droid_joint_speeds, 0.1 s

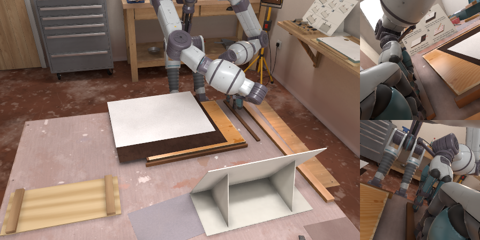R joints 82 1 -92 50 114 -101 -116, 579 121 776, -26 -7 -96, -95 21 24, 0, tips 29 54 100, 25 61 154, 9 54 93. L joints 12 38 -39 129 -20 -60 64, 494 116 775, 31 -11 -94, -95 -3 -31, 0, tips 30 -54 100, 26 -60 154, 9 -54 93. Torso joints 511. Base. Camera 1877 -525 1678, -79 21 -57, 24 97 2

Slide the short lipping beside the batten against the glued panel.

[0.00, 0.05, 0.01, 0.07, 0.00, 0.01, 0.02, 1.00, 0.000, 0.000, 0.000, -0.002, -0.010, -0.005, 0.000, 0.000, 0.000, -0.01, -0.02, -0.01, 0.02, -0.03, -0.02, -0.01, 1.00, 0.000, 0.000, 0.000, 0.000, 0.000, 0.000, 0.000, 0.000, 0.000, 0.000, 0.000, 0.000, 0.00]
